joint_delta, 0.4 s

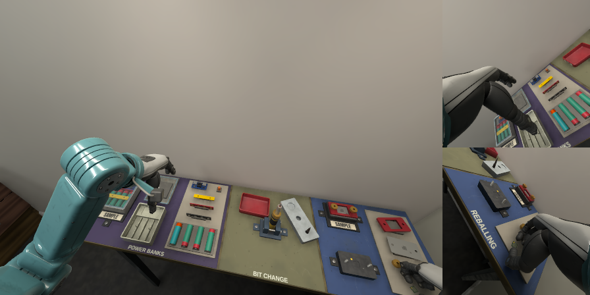R joints -20 34 28 101 65 -61 -44, 326 -462 803, 0 0 -100, 93 37 0, 11, tips 17 28 107, 18 65 107, 6 43 75. L joints 21 28 -17 144 20 -113 35, 386 214 1002, -1 0 -100, -100 0 1, 96, tips 15 12 123, 21 -106 124, 4 -106 125. Torso joints 351. Base. Camera 135 15 1412, 72 13 -69, 18 -98 0

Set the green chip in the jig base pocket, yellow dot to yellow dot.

R500499499497500502497493t500505500i501494500m500500500 L501500499501499498500500 B500500500
